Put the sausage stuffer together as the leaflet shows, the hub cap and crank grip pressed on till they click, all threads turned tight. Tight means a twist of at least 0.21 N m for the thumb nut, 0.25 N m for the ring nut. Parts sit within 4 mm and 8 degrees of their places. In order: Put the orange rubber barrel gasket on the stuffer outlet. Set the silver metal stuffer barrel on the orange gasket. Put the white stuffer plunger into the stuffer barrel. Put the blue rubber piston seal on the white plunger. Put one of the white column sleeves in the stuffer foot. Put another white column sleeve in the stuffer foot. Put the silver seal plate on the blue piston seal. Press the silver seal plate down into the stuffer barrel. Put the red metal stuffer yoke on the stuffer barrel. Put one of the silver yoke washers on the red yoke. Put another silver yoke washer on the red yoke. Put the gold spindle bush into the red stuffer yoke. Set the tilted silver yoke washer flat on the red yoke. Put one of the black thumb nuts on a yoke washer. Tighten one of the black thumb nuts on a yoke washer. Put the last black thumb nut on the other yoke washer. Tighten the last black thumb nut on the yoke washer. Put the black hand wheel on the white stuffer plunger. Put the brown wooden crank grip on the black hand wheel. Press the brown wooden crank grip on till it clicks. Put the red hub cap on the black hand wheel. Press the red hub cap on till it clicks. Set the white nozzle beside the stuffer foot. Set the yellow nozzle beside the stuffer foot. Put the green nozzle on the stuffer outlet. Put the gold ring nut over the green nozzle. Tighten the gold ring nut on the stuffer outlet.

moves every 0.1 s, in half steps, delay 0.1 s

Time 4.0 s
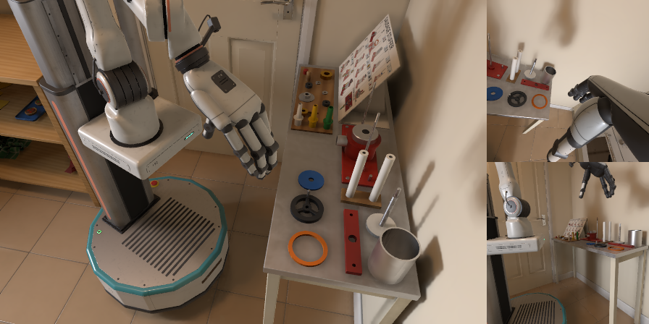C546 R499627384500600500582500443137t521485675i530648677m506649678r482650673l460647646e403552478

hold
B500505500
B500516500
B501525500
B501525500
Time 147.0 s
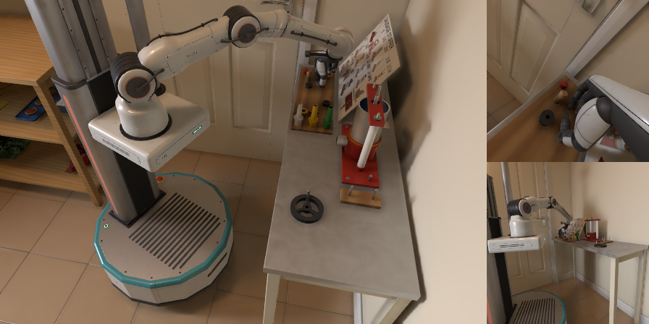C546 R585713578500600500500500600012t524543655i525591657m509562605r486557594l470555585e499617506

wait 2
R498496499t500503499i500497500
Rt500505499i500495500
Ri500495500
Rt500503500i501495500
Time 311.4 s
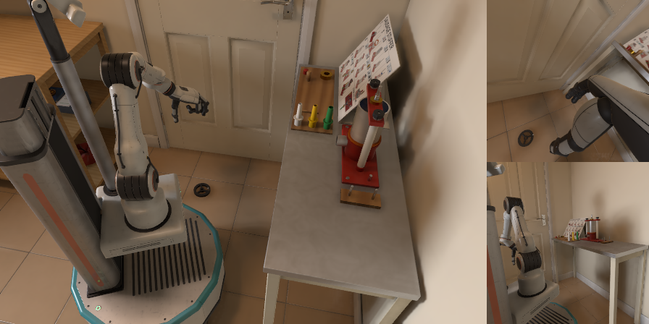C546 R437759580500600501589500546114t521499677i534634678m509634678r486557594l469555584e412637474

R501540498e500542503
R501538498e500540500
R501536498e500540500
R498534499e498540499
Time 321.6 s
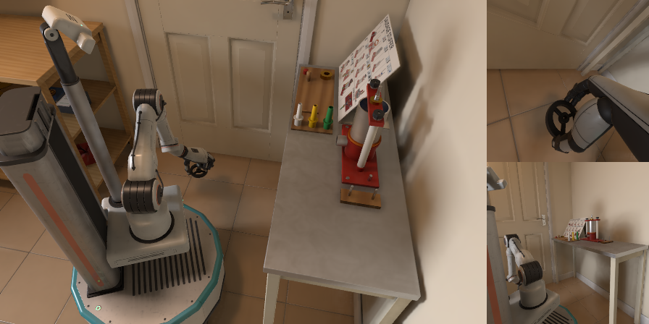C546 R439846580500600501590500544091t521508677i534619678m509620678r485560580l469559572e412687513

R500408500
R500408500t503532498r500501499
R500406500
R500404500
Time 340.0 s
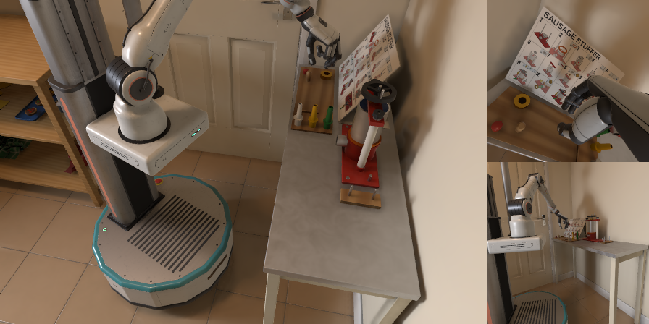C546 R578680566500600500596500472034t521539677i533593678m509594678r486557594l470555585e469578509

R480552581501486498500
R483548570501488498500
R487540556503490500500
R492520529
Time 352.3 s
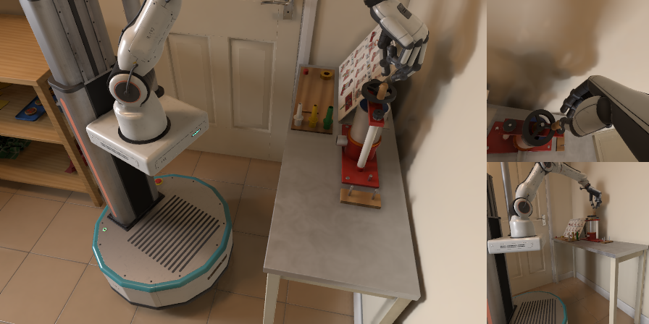C546 R603625456501600501583499444005t522554677i533582678m509578678r486557594l470555585e468565469

R481516498500504500500t500505499i500495500
R482506501i500495500
Rt500502499i500499500m500498499
R494500501t500506498i499499499m500497498r499500498l500501498
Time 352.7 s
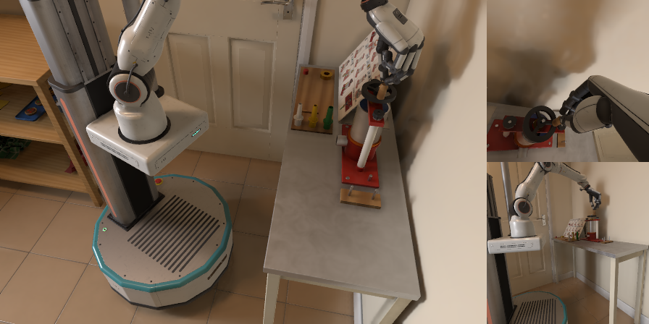C546 R600629456501600501582500442000t522559677i534575678m509574679r486557594l470555585e466563469

Rt500511497i499497498m499495497r500500496l501500496
Rt500510497r500500496l501501496
Rt500503499i501500500m500498499r500500496l501501496
Rt500502499r500500496l500501496
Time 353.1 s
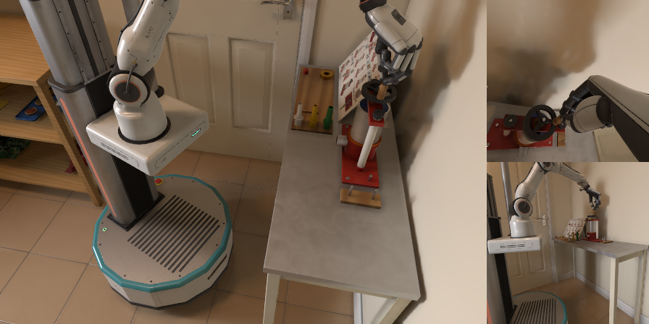C546 R600629456501600501582500442000t522561676i533575677m508573678r486557590l470556580e466563469

R496502499r500501496
R496514499i499499500m500498499
R494520498r499502499
R495520496r499501500
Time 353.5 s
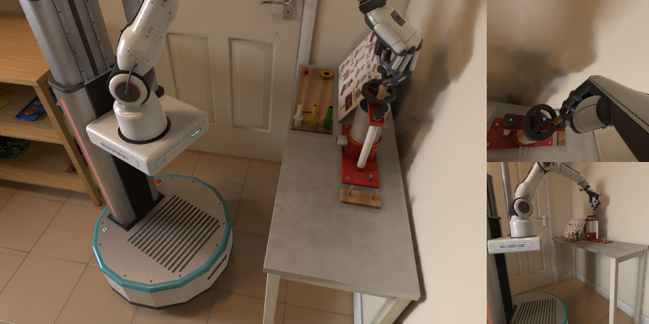C546 R600630456501600501582500442000t522560676i534576678m509573678r486558586l470557577e466563469

R495518496l500500501
R495524496
R495528496t500508498i500498499m500498500
R495536493t501513496i499496498m500496499r500501498l501501498
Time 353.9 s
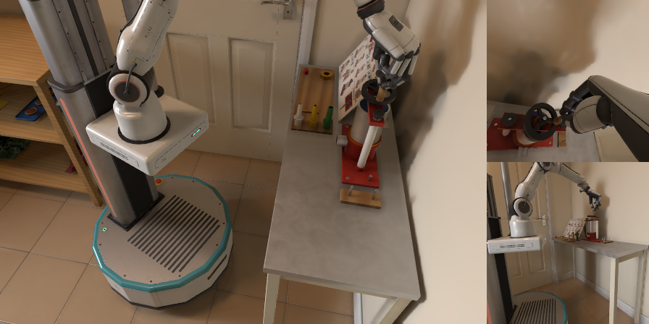C546 R600633455502600500582499442000t522559676i533576678m509571676r486559586l469557578e466563469

R494536495i499496498r500501496l501501497
Rl501501497
Rr500501497l500501497
R497534500r500501497
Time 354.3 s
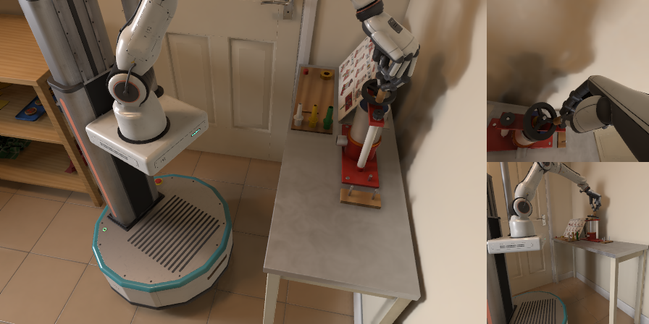C546 R600633455502600500582498443000t522560676i533574677m509571676r486559582l470558575e465563469

hold
R498518503t502523491i498492497m499491497r500501500l501500501
R497490508t504538482i497484493m498484492
R499470514500498503500t503532485i497487495m498487494r500500502l501499502
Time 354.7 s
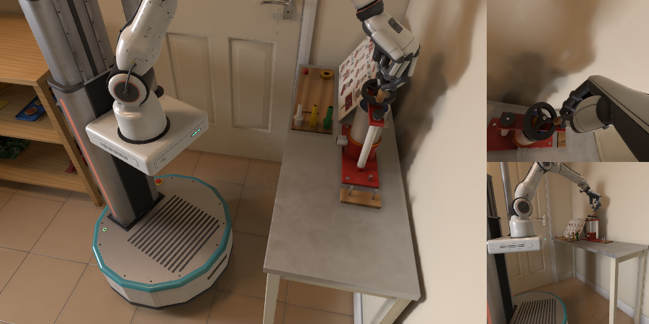C546 R600633455501600500582499442000t522562676i533574677m509571676r486560581l469559573e466563469

R500456523499496502500t501510494i499500498m500502498r500497504l500500503
R498460547498490499500t500484500i502514501m501517501r500496506l501498507
R498474580497480500500t499475502i501516501m501522502r499500507l500498504
R495492600494474501500i500515502m501518503r500500506l500499503
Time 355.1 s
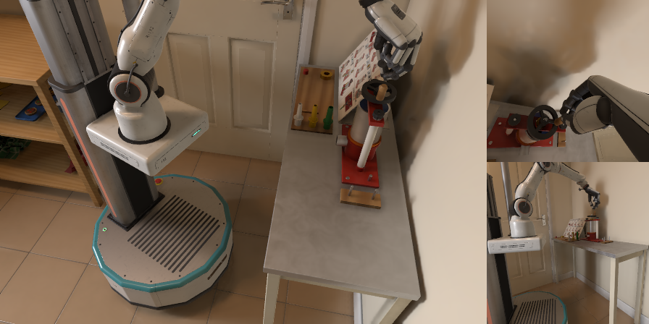C546 R600626463500600499585499447004t522557674i535583677m508581676r486557587l470557579e465563472

R493504606494472501500r500500506l500500502
R487514607497472500500i499503500r500500503
R481524602500474500500r500500502l500500502
R476532601500474500500l500500502
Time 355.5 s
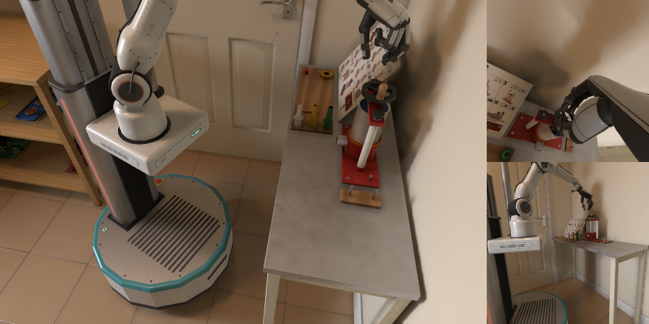C546 R599628486500600495594498466034t521539677i533594678m509594678r486558593l469557582e463562477

R470536599497476500500
R470542596497476500500l501499501
R468546592500476500500l501499501
R468550589500478500500l501499501
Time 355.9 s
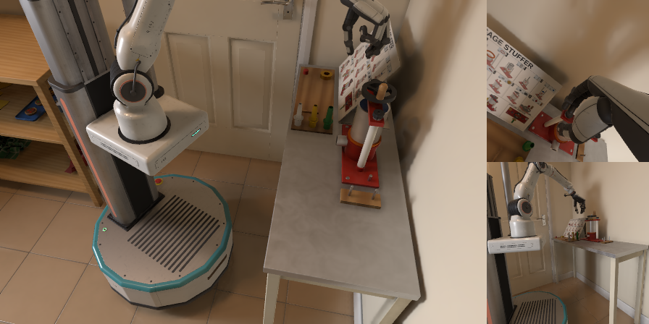C546 R593636507501600492599498484034t521538677i533594678m509594678r486557594l469556584e460561482

R467552591500478500500
R469554590500480500500
R470554586502482501500
R470556586502480501500
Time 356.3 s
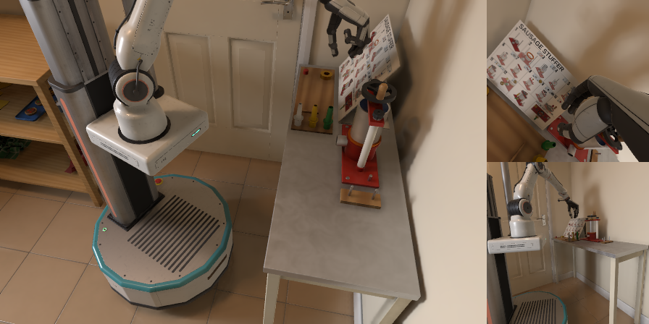C546 R587648527502600491600498500034t521538677i533594678m509594678r486557594l470555584e460562487

R472556587500482500500
R475556587500484500500
R478558587502484501500
R480556586502484501500
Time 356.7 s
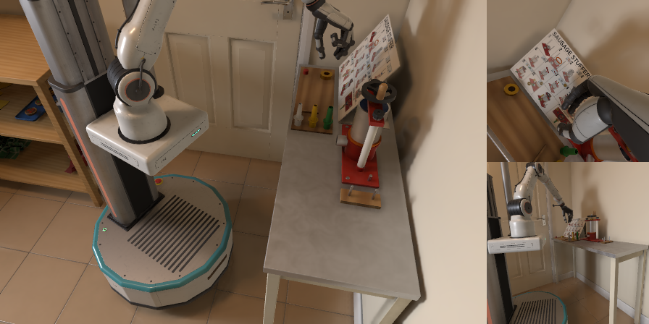C546 R581661547502599490599499513034t521538677i533594678m509594678r486557594l470555584e462566494

R481556589501484498500
R482556588501486498500
R483558589500488500500
R488558590502488501500
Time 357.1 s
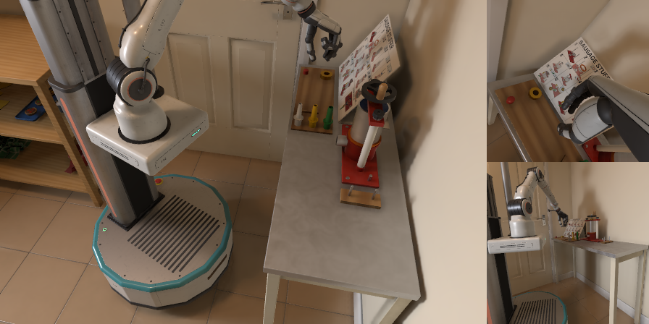C546 R577674566503599490597499524034t521538677i533594678m509594678r486557594l470555584e467572504

R489558588503488500500
R490558587501490498500
R490560587501492498500
R492558578501494498500
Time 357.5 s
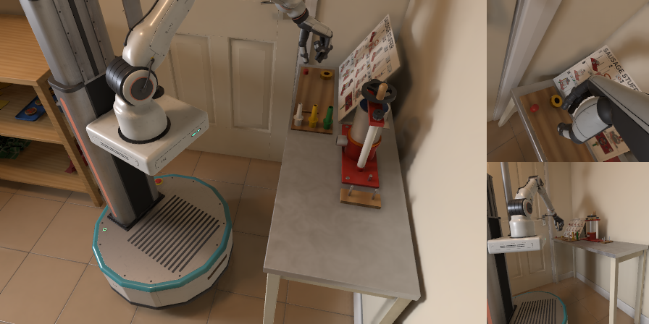C546 R574687586503599489595500532034t521538677i533594678m509594678r486557594l470555584e471584515

R495554562
R497536539
R500514516
hold
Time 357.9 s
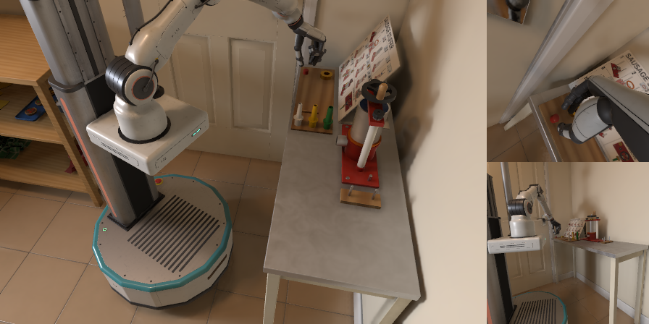C546 R573697598504599489594500534034t521538677i533594678m509594678r486557594l470555584e473592522

hold
hold
hold
hold
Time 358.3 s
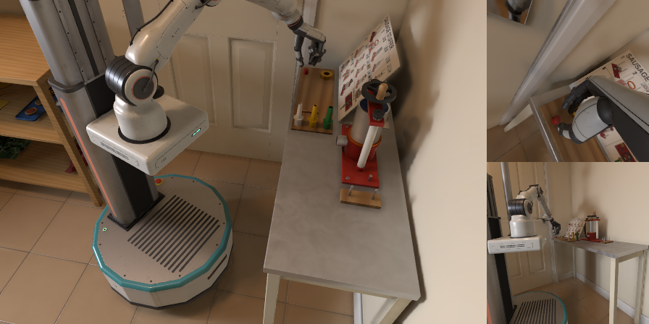C546 R574697598504599490594500534034t521538677i533594678m509594678r486557594l470555584e473592521

R501498496
hold
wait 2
R500516500
R500534500
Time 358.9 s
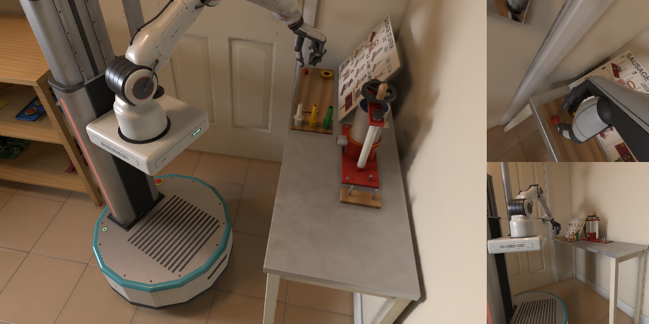C546 R574697598504599490594499534034t521538677i533594678m509594678r486557594l470555584e474592522

R498544499
R498536499
R497522498
hold
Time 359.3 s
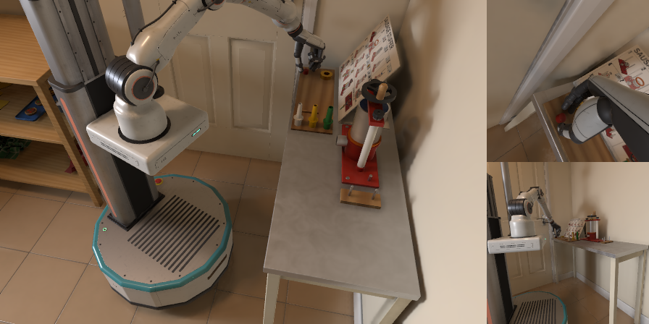C546 R574706598504599490594500534034t521538677i533594678m509594678r486557594l470555584e475596523

hold
Rt500504500i500497500m500496500
Rt500506500i500495500m500494500
Rt500506500i500495500m500494500
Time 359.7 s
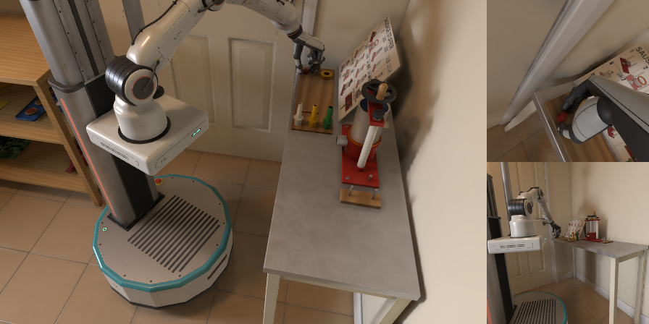C546 R574706598504599490594500534030t521541677i533592678m509592678r486557594l470555584e475596523

Rt500505500i500495500m500494500
Rt500502499i500499499m500498499
Rt500508498i500496499m500496498r500500498l500500499
Rt501514496i499493498m500494497r500500496l501500496
